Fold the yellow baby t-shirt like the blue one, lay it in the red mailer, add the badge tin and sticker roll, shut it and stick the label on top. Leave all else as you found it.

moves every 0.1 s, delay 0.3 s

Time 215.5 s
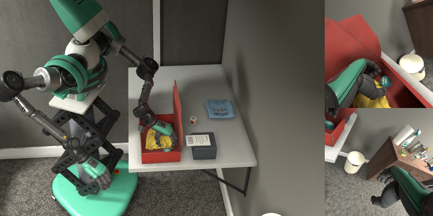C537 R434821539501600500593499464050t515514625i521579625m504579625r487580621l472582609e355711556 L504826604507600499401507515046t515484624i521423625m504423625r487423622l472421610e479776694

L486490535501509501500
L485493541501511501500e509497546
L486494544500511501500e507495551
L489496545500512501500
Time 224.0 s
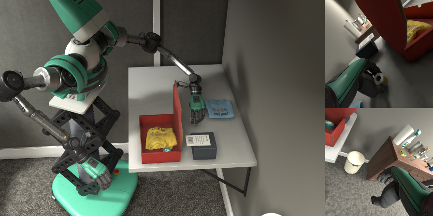C537 R434821539501600500593499464050t515514625i521579625m504579625r487580621l472582609e355711556 L541838666501599489493511599027t515476624i521432626m504434625r487440622l473437609e482767747

L500481505e501488508
L499482509501499501500
L498482515500498500500t501487498
L496482524500497500500t501487497
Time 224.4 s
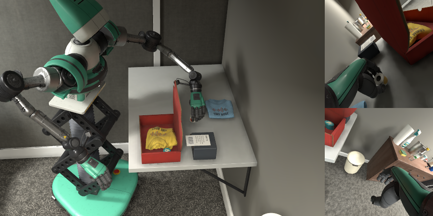C537 R434821539501600500593499464050t515514625i521579625m504579625r487580621l472582609e355711556 L541832667501599489493511599027t515476624i521433626m504435625r487440622l473437609e482764750

L493483534500496500500m500503499
L490484542500495501500i499510498
L488486546500495501500
L487488544500494501500
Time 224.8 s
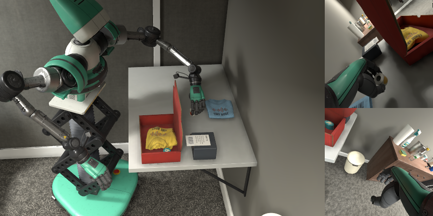C537 R434821539501600500593499464050t515514625i521579625m504579625r487580621l472582609e355711556 L540826673501599490491511599027t514476624i521433626m504434625r487440622l473437609e480761756

L481491538500493500500
L472493532501490501500
L462494526501488501500
L454494520501487501500
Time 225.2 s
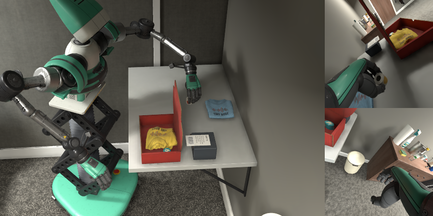C537 R434821539501600500593499464050t515514625i521579625m504579625r487580621l472582609e355711556 L535820692502599490482511598027t514475624i521433626m504434625r487440622l473437609e467754774

L451496512501488501500
L452495501501489501500
L454495490501489501500
L455495481501489501500
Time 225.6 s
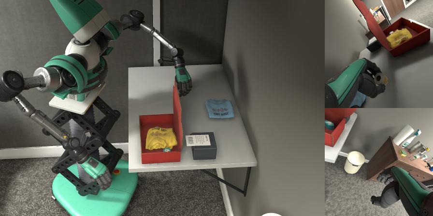C537 R434821539501600500593499464050t515514625i521579625m504579625r487580621l472582609e355711556 L521818702503600491468509594027t514475624i521433626m504434625r487440622l473437609e455749783

L459496475501489501500
L467497472501490501500
L476497468501490501500
L483497462500490501500
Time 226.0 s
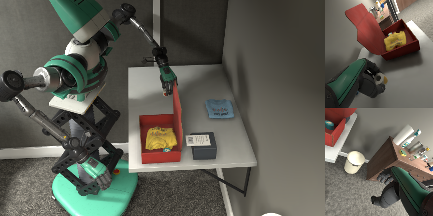C537 R434821539501600500593499464050t515514625i521579625m504579625r487580621l472582609e355711556 L502816699504600493453508588027t514475624i521433626m504434625r487440622l473437609e444743789

L488498456500490500500e540523478
L491498451500490500500
L494498450500490500500
L496499451500489500500
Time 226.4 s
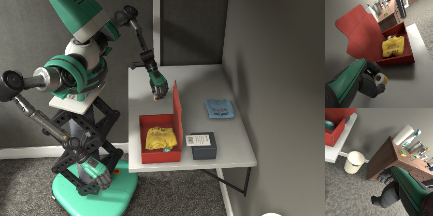C537 R434821539501600500593499464050t515514625i521579625m504579625r487580621l472582609e355711556 L490815684503600495440506579027t514475624i521433626m504434625r487440622l473437609e454749784

L499500452500488499500
L500500453500487500500e535527443
L500499453500486500500e530523440
L501499453500486499500e524520437
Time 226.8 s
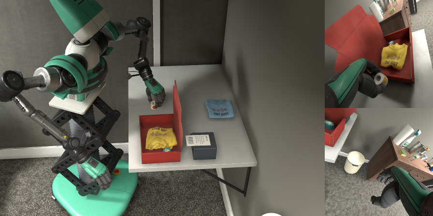C537 R434821539501600500593499464050t515514625i521579625m504579625r487580621l472582609e355711556 L489815666504600495430506571027t514475624i521433626m504434625r487440622l473437609e469759771

L501500453500486499500e518519436
L502500453500486499500e512516436
L501500454500486500500e507513438
L501500454500488500500e502509441
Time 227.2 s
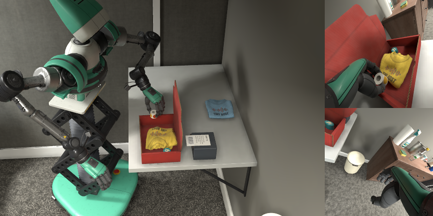C537 R434821539501600500593499464050t515514625i521579625m504579625r487580621l472582609e355711556 L489815647505600496417506556027t514475624i521433626m504434625r487440622l473437609e482769747

L501502457500489500500e497507446
L501503460500490499500e494504452
L500504465500491499500
L500504469499493499500
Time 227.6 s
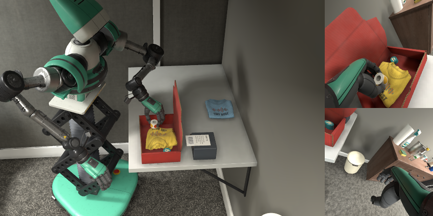C537 R434821539501600500593499464050t515514625i521579625m504579625r487580621l472582609e355711556 L490815625505600498407506537027t514475624i521433626m504434625r487440622l473437609e485775716

L501504474499494500500
L501504478499495500500
L501503482500495499500
L500502486500496499500
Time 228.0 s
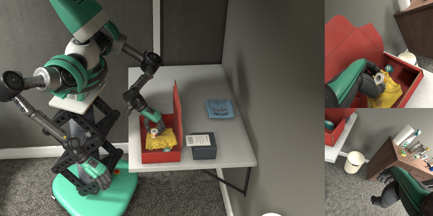C537 R434821539501600500593499464050t515514625i521579625m504579625r487580621l472582609e355711556 L490817611506600498404506526027t514475624i521433626m504434625r487440622l473437609e481776701

L500501490
hold
hold
hold
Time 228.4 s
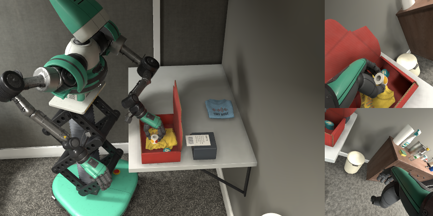C537 R434821539501600500593499464050t515514625i521579625m504579625r487580621l472582609e355711556 L491818604506600499402507520027t514475624i521433626m504434625r487440622l473437609e479776694

L500506498
L500513495500501501500
L500519494500502501500e498503498
L500522495500503501500
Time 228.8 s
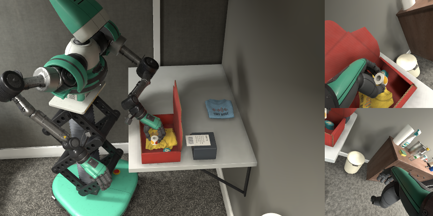C537 R434821539501600500593499464050t515514625i521579625m504579625r487580621l472582609e355711556 L491818604507600499402507520027t514475624i521433626m504434625r487440622l473437609e479776694

L500524497
L500524499t502488498i499511497
L500522499
L500518500
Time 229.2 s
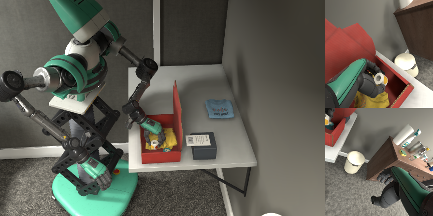C537 R434821539501600500593499464050t515514625i521579625m504579625r487580621l472582609e355711556 L491825602505600499403506522027t514475624i521433626m504434625r487440622l473437609e477778693

L500509500
L500503500
Lt501487497m501502500
hold
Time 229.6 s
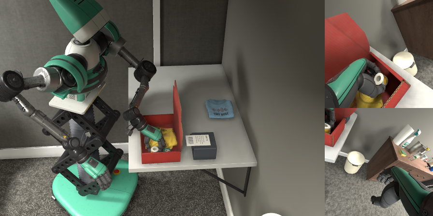C537 R434821539501600500593499464050t515514625i521579625m504579625r487580621l472582609e355711556 L491834601505600499403505522027t515476625i520433626m504435625r487440622l473437609e475781692

hold
L500501501
L500502501
L500503500
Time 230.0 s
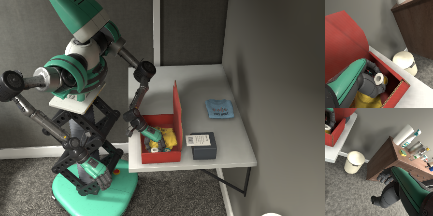C537 R434821539501600500593499464050t515514625i521579625m504579625r487580621l472582609e355711556 L491835601505600499403505522027t515476625i520433626m504435625r487440622l473437609e475781692

L500503500
L499504500
L499504500
L500503500t502485496m500505498r500502500l500502500
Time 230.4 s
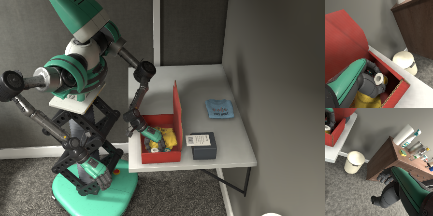C537 R434821539501600500593499464050t515514625i521579625m504579625r487580621l472582609e355711556 L491836601505600499403505522027t514476625i520433626m504434626r487440622l473437609e475781692

L500502500
hold
hold
hold
